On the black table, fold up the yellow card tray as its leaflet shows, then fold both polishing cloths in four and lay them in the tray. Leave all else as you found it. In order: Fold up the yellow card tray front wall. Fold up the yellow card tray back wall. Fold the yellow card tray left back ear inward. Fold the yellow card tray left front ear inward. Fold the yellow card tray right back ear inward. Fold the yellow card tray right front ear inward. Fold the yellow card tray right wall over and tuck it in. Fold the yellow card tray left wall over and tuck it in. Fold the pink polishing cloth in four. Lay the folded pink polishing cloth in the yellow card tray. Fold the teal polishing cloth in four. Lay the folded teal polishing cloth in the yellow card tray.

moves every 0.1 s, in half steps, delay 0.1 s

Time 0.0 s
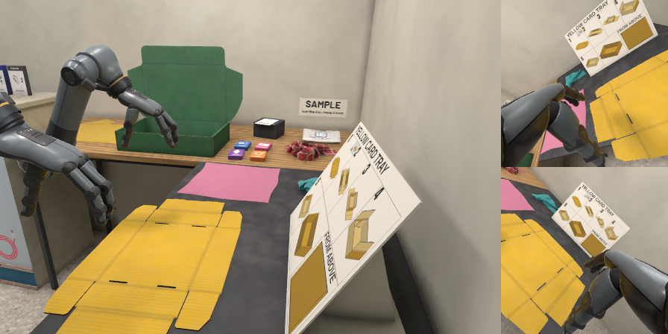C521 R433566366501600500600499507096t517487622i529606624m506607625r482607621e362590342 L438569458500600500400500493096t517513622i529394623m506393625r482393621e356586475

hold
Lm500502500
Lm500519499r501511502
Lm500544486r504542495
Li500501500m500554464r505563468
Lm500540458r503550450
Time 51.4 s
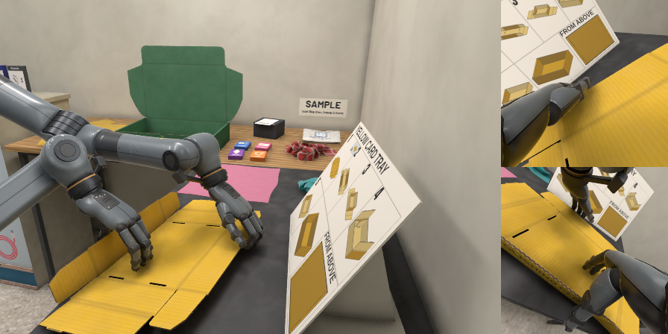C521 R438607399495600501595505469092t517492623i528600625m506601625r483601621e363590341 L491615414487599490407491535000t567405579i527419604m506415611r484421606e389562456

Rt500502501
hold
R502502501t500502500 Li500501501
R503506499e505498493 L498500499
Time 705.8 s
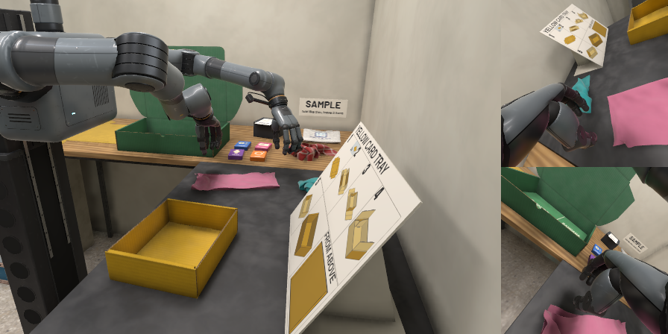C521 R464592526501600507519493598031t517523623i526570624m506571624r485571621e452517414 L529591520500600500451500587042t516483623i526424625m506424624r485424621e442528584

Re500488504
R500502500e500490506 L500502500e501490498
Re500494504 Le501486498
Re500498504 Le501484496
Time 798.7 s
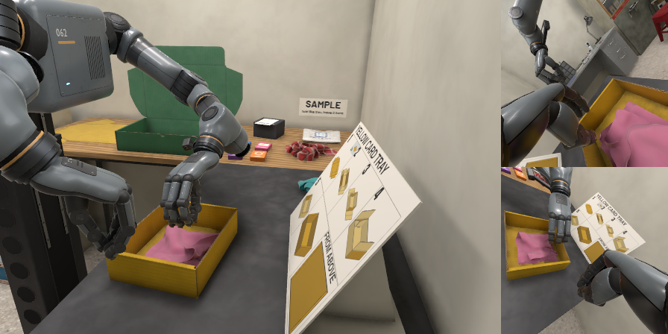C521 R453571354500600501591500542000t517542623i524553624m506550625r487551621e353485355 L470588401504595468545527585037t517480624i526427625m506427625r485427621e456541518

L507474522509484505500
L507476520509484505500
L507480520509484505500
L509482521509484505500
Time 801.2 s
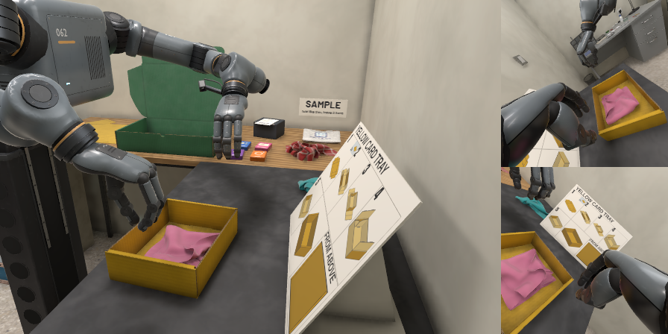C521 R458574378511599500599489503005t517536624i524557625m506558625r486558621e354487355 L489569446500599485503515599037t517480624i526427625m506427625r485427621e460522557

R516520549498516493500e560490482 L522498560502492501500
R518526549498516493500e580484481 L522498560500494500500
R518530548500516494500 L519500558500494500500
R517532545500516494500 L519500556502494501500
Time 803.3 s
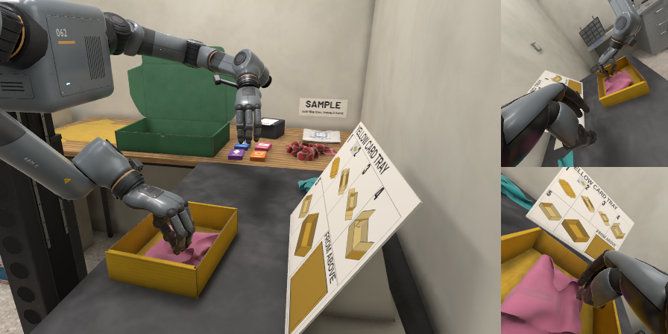C521 R467603400523597493593476472005t517536624i524557625m506558625r486558621e400503351 L498568472501599486492514599037t517480624i526427625m506427625r485427621e449519575

R504524500503500510500
R502522501502500507500
R500518500502500505500
R498514499
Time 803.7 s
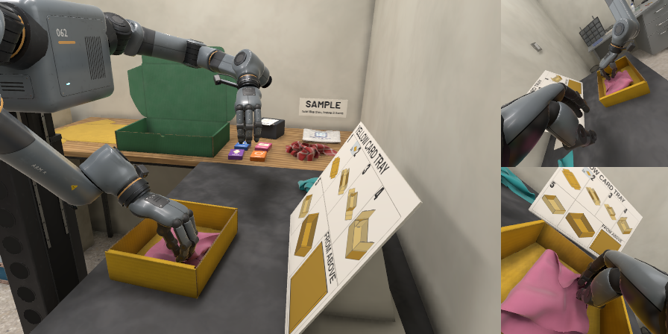C521 R468607400517598495594482471005t517536624i524557625m506558625r486558621e402505352 L498569472501599486492514599037t517480624i526427625m506427625r485427621e449519575

R498510499
R497504501
R494502504
R492500505
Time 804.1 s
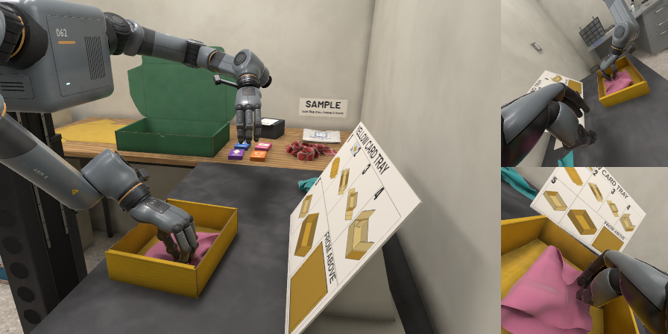C521 R467609400517599496594483471005t517536624i524557625m506558625r486558621e403506352 L498569472501599486492514599037t517480624i526427625m506427625r485427621e449519575

R487500506
R486500503
R483500504
R483500504
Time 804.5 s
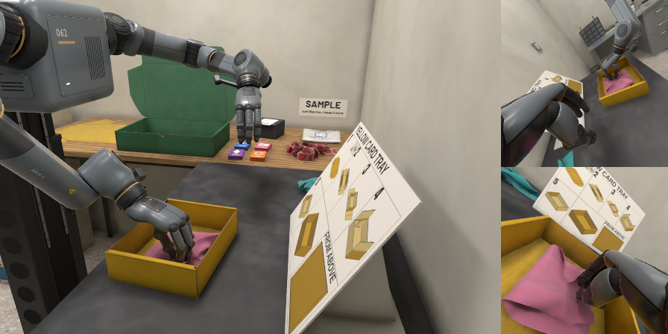C521 R465609401517598496594483471005t517536624i524557625m506558625r486558621e402506351 L498569472501599486492514599037t517480624i526427625m506427625r485427621e449519575

R486500503
R490500503
R492500504e504498501
hold
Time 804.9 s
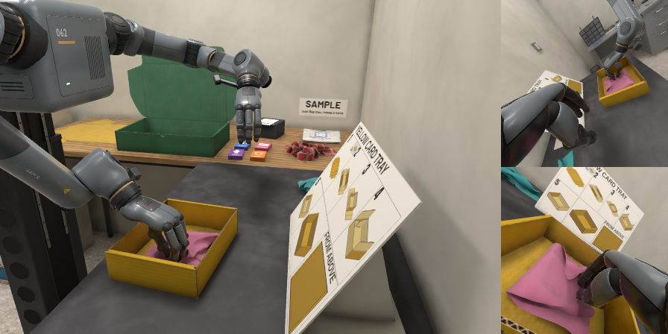C521 R462609402517598496594483471005t517536624i524557625m506558625r486558621e401507351 L498569472501599486492514599037t517480624i526427625m506427625r485427621e449519575

hold
hold
R497500501
R493502502
R490502503499500502500
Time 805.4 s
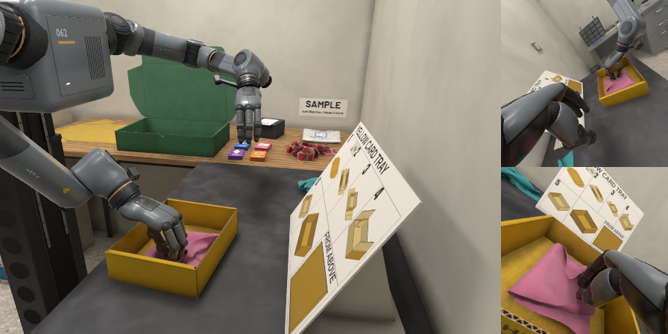C521 R461609402517598496594483471005t517536624i524557625m506558625r486558621e401506351 L498569472501599486492514599037t517480624i526427625m506427625r485427621e449519575

R489500502500500504500
R488500504500500504500
R486500503500500504500
R488500504502500505500
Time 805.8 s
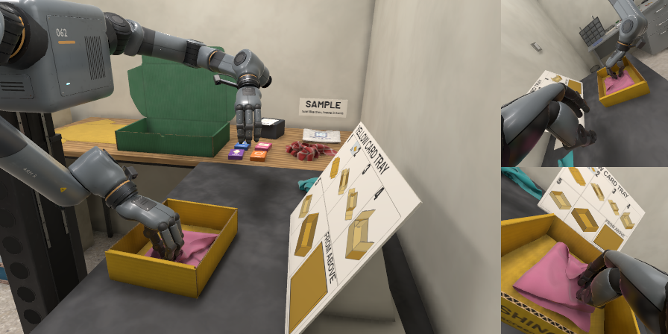C521 R459610403514599496595485471005t517536624i524557625m506558625r486558621e401506351 L498569472501599486492514599037t517480624i526427625m506427625r485427621e449519575

R489500502
R490500503501500503500e487502495
R493500502e488508498
Re492508499
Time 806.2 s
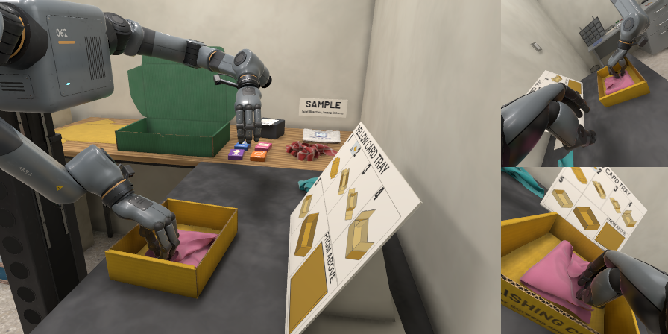C521 R457610403512599497595488471005t517536624i524557625m506558625r486558621e399506351 L498569472501599486492514599037t517480624i526427625m506427625r485427621e449519575

R497500501
hold
hold
R499500502499492497500
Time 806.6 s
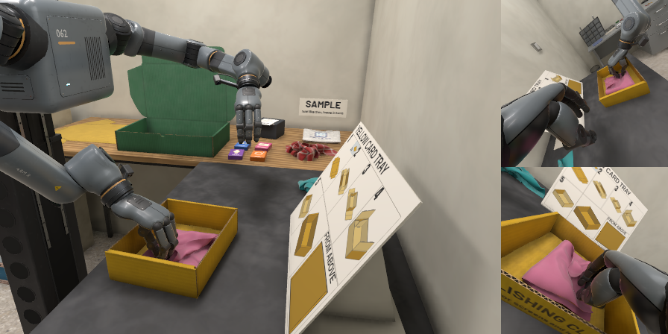C521 R456610404512599497595488471005t517536624i524557625m506558625r486558621e398507350 L498569472501599486492514599037t517480624i526427625m506427625r485427621e449519575

R499500504500484496500
R497502503500480496500
R497502501499478497500
R500502500499480497500
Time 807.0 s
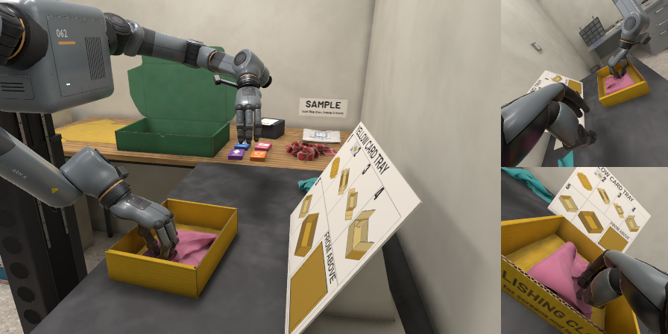C521 R456610404514599498597485480005t517536624i524557625m506558625r486558621e396506350 L498569472501599486492514599037t517480624i526427625m506427625r485427621e449519575

R500502500501484498500
R500504500500490500500
R500504500500494500500
hold
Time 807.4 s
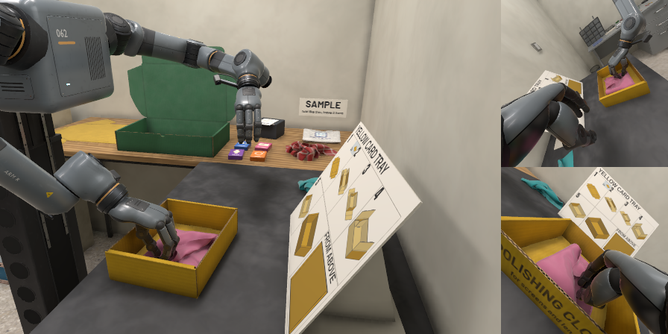C521 R456610404516599499598484493004t517536623i524557625m506558625r486558621e394505349 L498568472501599486492514599037t517480624i526427625m506427625r485427621e449519575

hold
Ri500504500m500504499r500504500
hold
Ri501506501m500504499r499507502
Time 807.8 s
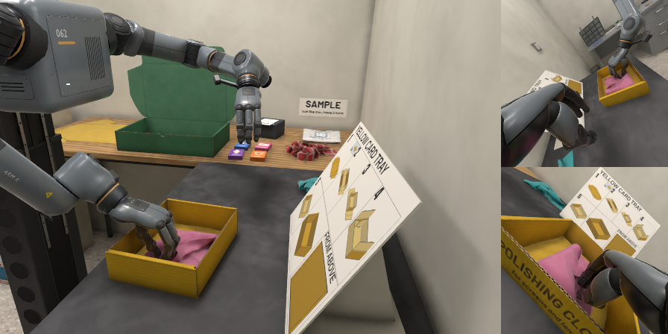C521 R456610404516599499598484493007t517537623i525560625m506560624r486561621e394505349 L498569472501599486492514599037t517480624i526427625m506427625r485427621e449519575

Ri501508502m500506501r499508502
Ri501508501m500506501r499507502
Ri501506500m500506501r499506501
Ri501506500m500506501r499506500
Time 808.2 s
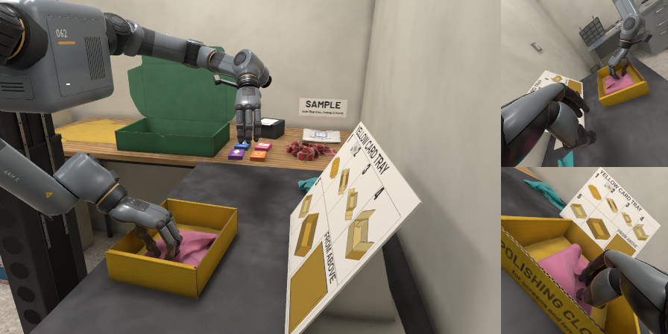C521 R456610404516599499598484493015t517537623i525569626m506567625r485569623e394505349 L498568472501599486492514599037t517480624i526427625m506427625r485427621e449519575

Ri501508501m500506501r500505500
Ri501508501m500506501r499506500
Ri501507500m500506500r499506500
Ri501506500m500506500r499506500
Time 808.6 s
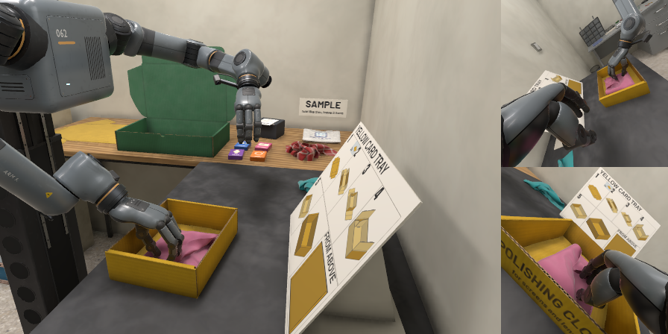C521 R456610404516599499598484493023t517536623i526578627m506575626r485577623e394505349 L498568472501599486492514599037t517480624i526427625m506427625r485427621e449519575

Ri501506499m500506500r499506500
Ri501506499m500506500r499506500
Ri501506499m500506500r499506499
Ri501507499m500506500r500505499
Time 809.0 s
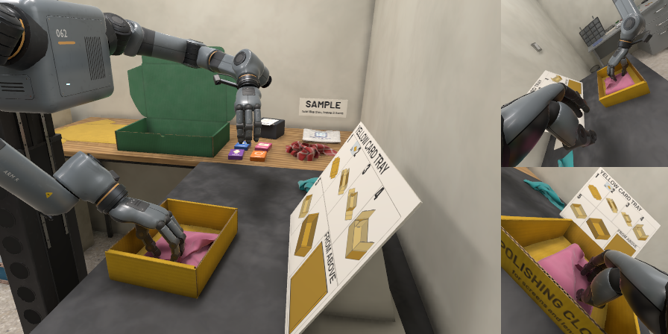C521 R456610404516599499598484493031t517536623i527586626m506582626r484585623e394505349 L498568472501599486492514599037t517480624i526427625m506427625r485427621e449519575

Ri501507499m500506500r499505499
Ri501506499m500506499r499506499
Rm500506499r499506499
Rm500506499
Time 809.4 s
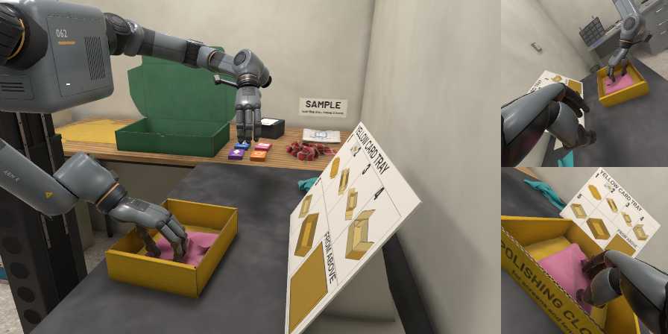C521 R456610404516599499598484493038t517536623i528593624m506589625r483592622e394505349 L498568472501599486492514599037t517480624i526427625m506427625r485427621e449519575

hold
Rm500503500
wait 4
Rm500508499r499507499
Ri501508498r499508499
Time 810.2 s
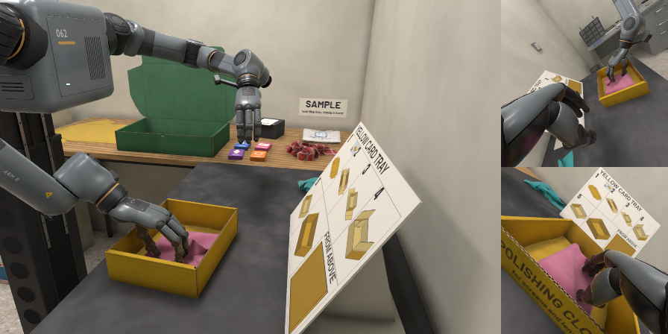C521 R456610404516599499598484493041t517536623i528594624m506594625r483594621e394505349 L498568472501599486492514599037t517480624i526427625m506427625r485427621e449519575

Rm500508499r499508499
Ri501508498m500508499r499508498
Ri501508498m500508499r499508498
Ri501508497m500508498r499508498
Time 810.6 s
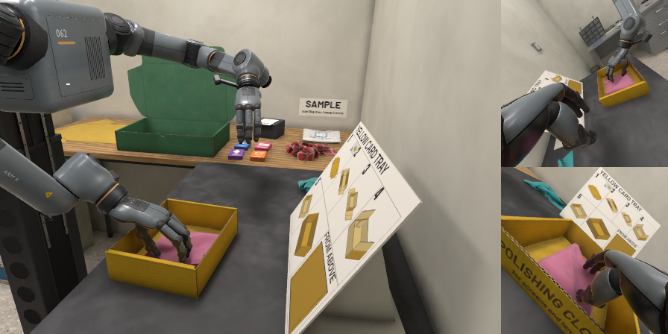C521 R456610404516599499598484493051t517536623i529603622m506606623r482605619e394505349 L498568472501599486492514599037t517480624i526427625m506427625r485427621e449519575

Ri501508497m500508498r499508497
Ri501508497m500508498r499508497
Ri501508497m500508498r499508497
Ri501507497m500506498
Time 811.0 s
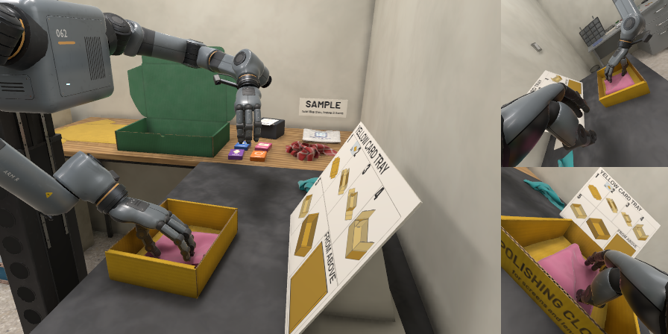C521 R456610404516599499598484493062t517536623i530614619m506616621r481616616e394505349 L498568472501599486492514599037t517480624i526427625m506427625r485427621e449519575

Ri501506497m500505498r500505498
Ri501505497m500504499r500504498
Rr500503499
Ri500502499m500502500r500502499
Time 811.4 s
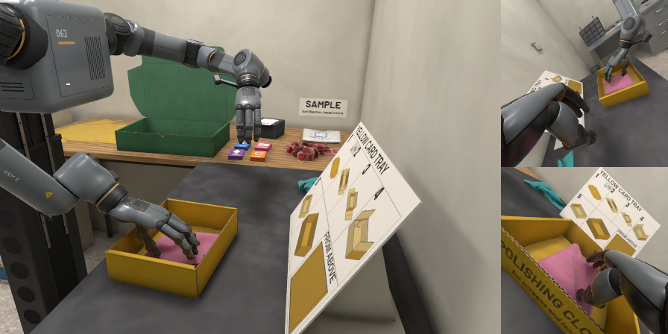C521 R456610404516599499598484493069t517537623i531621615m506623619r480622613e394505349 L498568472501599486492514599037t517480624i526427625m506427625r485427621e449519575

Rm500502500r500502499
Rm500502500r500502499
Ri500501500m500502500
Rm500503499r500501500
Ri500502499r500501500
Ri500503498m500503499r500502500
R501500498t500479501i497476510m500473508r502475509
R503490499t500464499i496463512m500460507r503467509
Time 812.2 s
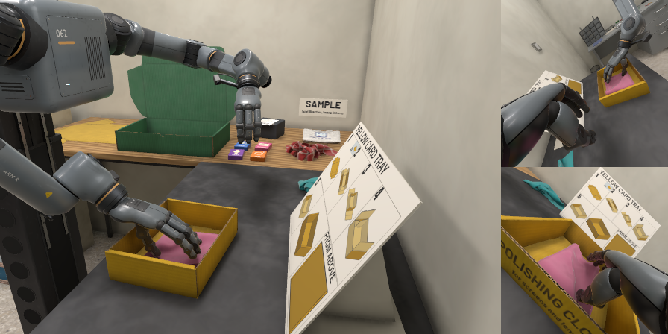C521 R456610404516599499598484493074t517536623i531625613m506628618r480625613e394505349 L498568472501599486492514599037t517480624i526427625m506427625r485427621e449519575

R502482501t500460497i497470508r503468506
R501474503t500477497i499492502m500501499r500498501
R505470504t500499500i500497500m500507499r500502500e493478497
R509472505501502503500i499494500m500500499r500498499e502478501
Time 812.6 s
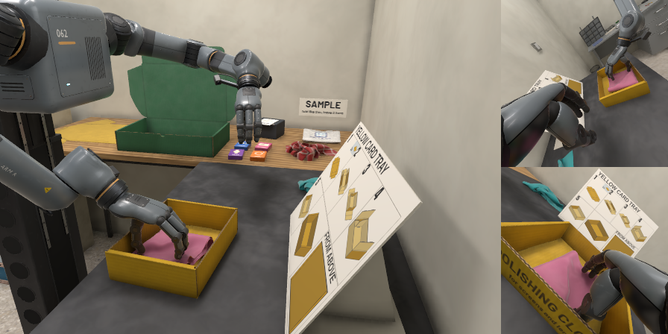C521 R456606405516599499599484493080t517498622i528593625m506598625r483597622e392502349 L498569472501599486492514599037t517480624i526427625m506427625r485427621e449519575

R511476506500504504500t500507502i500495500m500488500r501490499e504484501
R514480508500506504500t500502500i500499500m500493500
R514482509500506506500t500509500i500495500m500499500r500495500
R515484510500506506500t500501500i500498500m500498500
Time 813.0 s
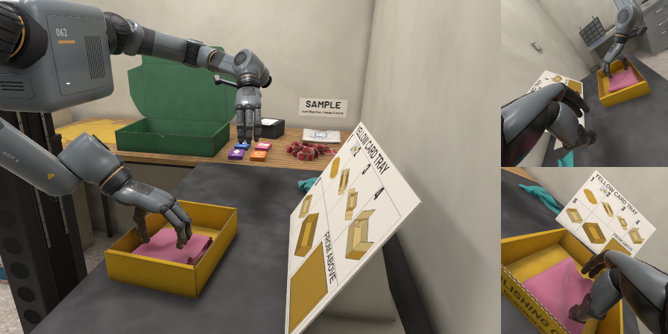C521 R459601406513599499599487490067t517506623i527588625m506590624r484588621e394499349 L498569472501599486492514599037t517480624i526427625m506427625r485427621e449519575

R515486512502508507500t500503500i500498500
R513488511502506505500t500498500i500501500m500495500
R512492509500506504500i500501500m500497500
R509496505
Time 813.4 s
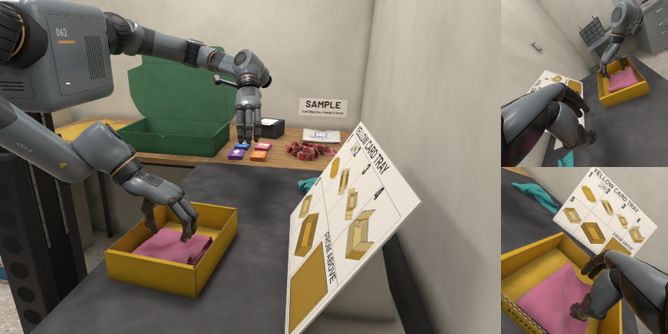C521 R461598408508600500599492485061t517508624i527585625m506587624r484587621e397498350 L498569472501599486492514599037t517480624i526427625m506427625r485427621e449519575

R503498503
hold
hold
R499502502500502504500
